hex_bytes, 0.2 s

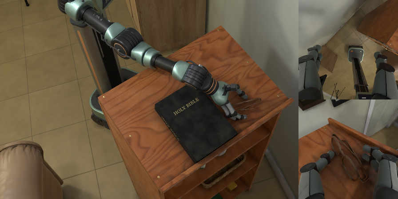R 233 1091 688, 74 65 -15, -26 8 -96, 70, tips 0 -44 146, 12 43 146, -12 43 146. L 319 870 1252, 0 100 0, -49 0 -87, 126, tips 0 75 145, 12 -74 147, -12 -74 147. Camera 2176, -9 82 56, 99 11 0

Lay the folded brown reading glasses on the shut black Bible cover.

7FD8038078008008006FA800800800800800800800800800800800800800800800000800800800800800800800800800
